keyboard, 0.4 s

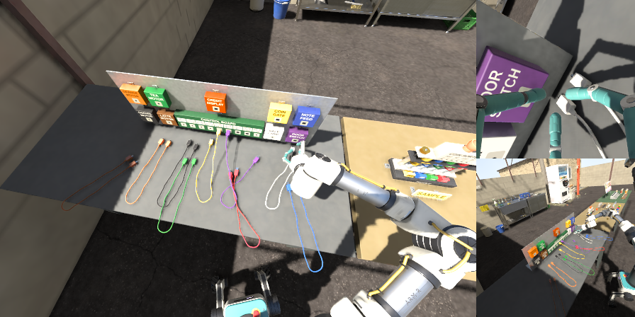R 270 698 410, 20 59 78, -14 81 -58, 30, tips 0 -21 200, 19 10 199, -18 11 200. Base. Camera 750, 0 89 46, 100 0 0

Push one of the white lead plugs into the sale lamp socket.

> f4 w1 x1
